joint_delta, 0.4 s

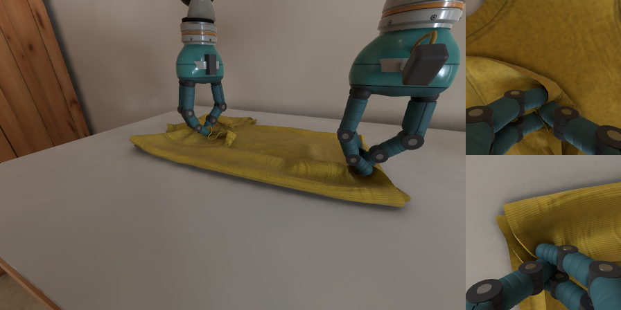R joints 121 46 -94 105 98 -72 -6, 456 -36 831, -1 0 -100, 1 100 0, 0, tips 0 4 142, 12 2 145, -12 -6 143. L joints 130 72 -117 107 -76 62 24, 499 243 831, 0 1 -100, 88 -48 0, 0, tips 0 5 143, 12 -5 145, -12 -6 145. Torso joints 392. Base. Head 24 26. Camera 181 37 948, 82 37 -44, 41 -91 0

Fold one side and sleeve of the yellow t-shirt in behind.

R508518506526506493510500t500524482i500479488m500486491 L522516505505518525553500t500476484i500521489m500519490
